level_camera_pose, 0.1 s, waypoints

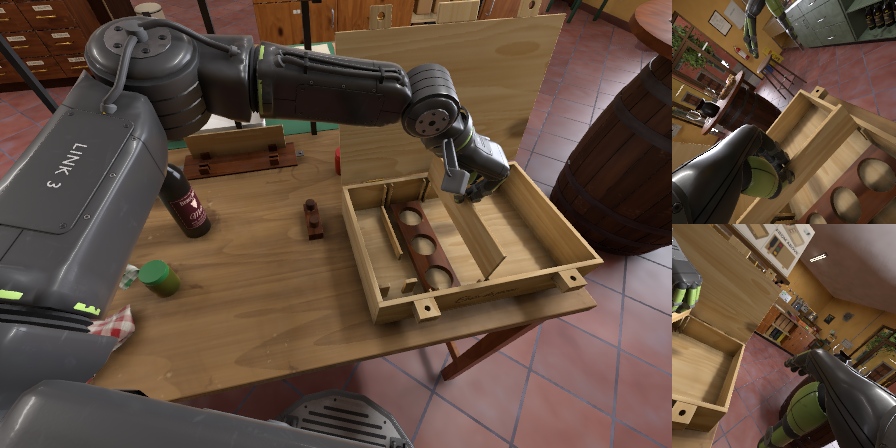R 500 302 225, 3 91 41, 5 -41 91, 96, tips 15 -12 123, 21 106 124, 4 106 125, -13 107 122, -28 104 102. L 224 375 352, 6 98 17, -100 6 -3, 0, tips 15 -40 124, 21 -55 126, 3 -53 125, -13 -51 122, -28 -50 110. Base. Head 10 52. Camera 528, 0 79 61, 100 0 0
R625575306503591541505459591096t500500500i500500500m500500500r500500500l500500500 L556594338506598517400506497000t500500500i500500500m500500500r500500500l500500500 B500500500 E500500

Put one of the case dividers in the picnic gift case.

R625576306503591541506459591096 L556594338506598517400507497000t496468483i499524488m501506497r501506498
